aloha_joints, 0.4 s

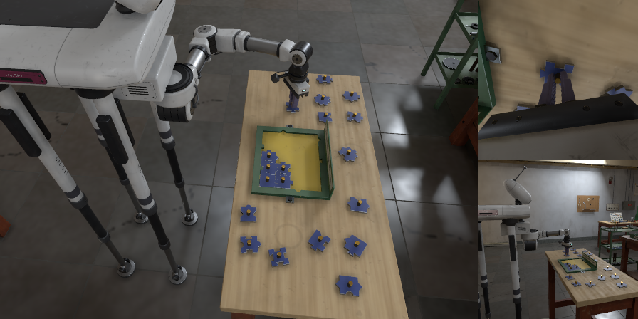R joints -89 89 84 112 89 95 129, 626 249 22, 0 0 -100, -46 89 0, 11. Torso joints 581. Base. Camera 510 -759 916, -6 62 -78, 100 9 0
[-1.549, 1.557, 1.471, 1.959, 1.549, 1.667, 2.248, 0.10, 0.581, 0.000, 0.000, 0.000]

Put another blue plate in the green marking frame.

[-1.547, 1.586, 1.435, 2.019, 1.500, 1.686, 2.031, 0.00, 0.581, 0.000, 0.000, 0.000]
